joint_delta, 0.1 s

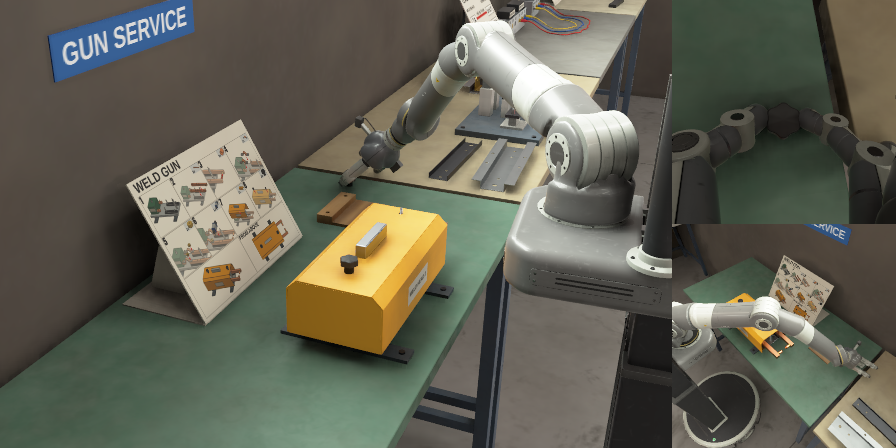R joints 52 72 -1 61 67 30 -24, 671 -608 30, 68 -21 -70, -21 -97 8, 26, tips 0 -26 175, 30 105 171, 0 23 177, -30 107 171. Torso joints 860. Base. Camera 20 1340 851, 30 -85 -42, -94 -34 0

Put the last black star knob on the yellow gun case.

R498488496507495504508485t500520493i500492504m500471487r500494503 B500500500
